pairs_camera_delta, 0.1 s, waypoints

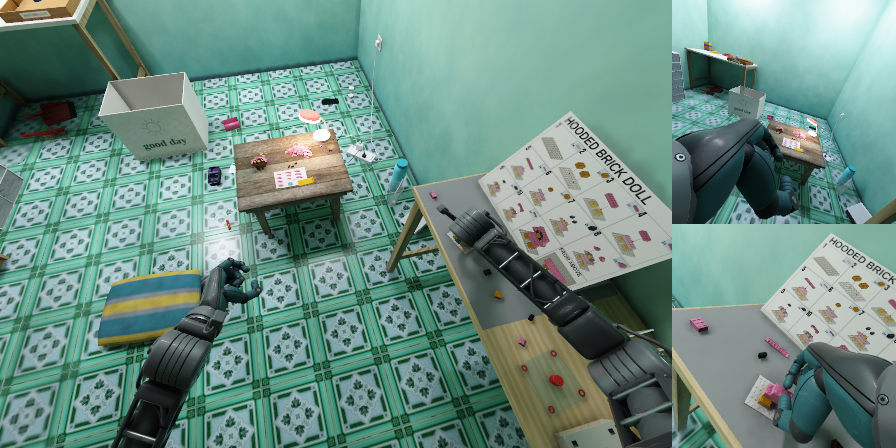R 389 41 822, 0 48 88, 86 -45 25, 1, tips 17 35 104, 19 59 105, 6 43 70, -9 40 62. L -186 118 618, 59 -6 81, 62 68 -40, 13, tips 18 -27 107, 17 -67 107, 6 -44 74, -10 -40 66. Base. Head -13 60. Camera 1516, 0 -50 -87

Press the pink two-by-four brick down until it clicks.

R: position x=-3 y=+22 z=+19 rotation rx=-1.2 ry=-0.1 rz=+0.3 grip=-1 thumb thumb_x=+1 thumb_y=+5 thumb_z=+0 index index_x=+1 index_y=-6 index_z=+0 middle middle_x=+0 middle_y=+0 middle_z=-3 ring ring_x=+0 ring_y=+0 ring_z=-3 | L: position x=-2 y=+2 z=-1 rotation rx=-0.3 ry=+0.1 rz=-0.1 grip=+1 thumb thumb_x=+0 thumb_y=+1 thumb_z=+0 index index_x=+0 index_y=+0 index_z=+0 middle middle_x=+0 middle_y=+0 middle_z=-1 ring ring_x=+0 ring_y=+0 ring_z=+0
